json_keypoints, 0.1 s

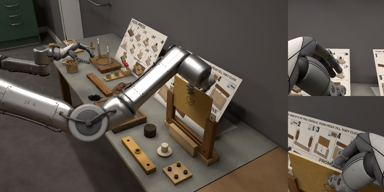R 816 -360 266, 2 48 -88, 99 11 8, 0, tips 17 40 134, 25 57 135, 8 55 135, -11 54 130. L 623 221 216, 69 -48 -54, -72 -35 -60, 24, tips 15 -30 134, 25 -71 135, 6 -71 135, -12 -72 132. Base. Camera 212 -1024 791, 43 73 -53, 86 -51 0
{"right": {"points": [813.5, -418.0, 371.2, 806.2, -361.2, 265.3, 826.0, -359.0, 267.0], "thumb": [16.9, 40.2, 133.6], "index": [24.7, 56.9, 134.8], "middle": [8.4, 55.4, 135.4], "ring": [-11.1, 54.0, 130.4]}, "left": {"points": [540.3, 278.9, 281.1, 607.0, 213.5, 202.6, 638.8, 229.1, 229.0], "thumb": [15.2, -30.3, 134.4], "index": [24.5, -70.7, 135.4], "middle": [6.5, -70.8, 135.4], "ring": [-11.6, -71.6, 131.5]}, "base": [0.0, 0.0, 0.000]}

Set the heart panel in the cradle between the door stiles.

{"right": {"points": [812.9, -417.8, 345.0, 805.8, -361.0, 239.1, 825.6, -358.9, 240.8], "thumb": [10.9, 75.3, 116.5], "index": [20.2, 35.3, 123.1], "middle": [6.0, 46.4, 130.9], "ring": [-11.0, 51.4, 129.5]}, "left": {"points": [540.4, 278.9, 281.0, 606.9, 213.4, 202.4, 639.0, 229.2, 229.0], "thumb": [15.2, -30.1, 134.6], "middle": [6.5, -70.9, 135.5], "ring": [-11.6, -71.8, 130.7]}, "base": [-0.2, -0.1, 0.000]}
